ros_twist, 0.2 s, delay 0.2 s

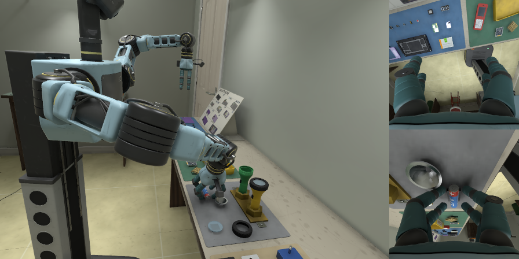R 450 -71 23, -9 40 -91, -98 -21 0, 28, tips 19 -22 131, 19 22 131, -19 22 131, -19 -22 131. L 345 424 324, 0 0 -100, 0 -100 0, 112, tips 19 66 131, 19 -66 131, -19 -66 131, -19 66 131. Base. Camera 364 -744 467, 4 95 -31, 100 -2 7

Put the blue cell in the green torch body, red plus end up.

right_twist: {linear: {x: 0.000, y: 0.000, z: 0.000}, angular: {x: 0.00, y: 0.00, z: 0.00}}
right_gripper: {position: 0.014}
right_thumb: {thumb_x: 0.000, thumb_y: 0.018, thumb_z: 0.000}
right_index: {index_x: 0.000, index_y: -0.014, index_z: 0.000}
right_middle: {middle_x: 0.000, middle_y: -0.020, middle_z: 0.000}
right_ring: {ring_x: 0.000, ring_y: 0.020, ring_z: 0.000}
left_twist: {linear: {x: 0.000, y: 0.000, z: 0.000}, angular: {x: 0.00, y: 0.00, z: 0.00}}
left_gripper: {position: 0.112}
left_thumb: {thumb_x: 0.000, thumb_y: 0.000, thumb_z: 0.000}
left_index: {index_x: 0.000, index_y: 0.000, index_z: 0.000}
left_middle: {middle_x: 0.000, middle_y: 0.000, middle_z: 0.000}
left_ring: {ring_x: 0.000, ring_y: 0.000, ring_z: 0.000}
cmd_vel: {linear: {x: 0.000, y: 0.000}, angular: {z: 0.00}}
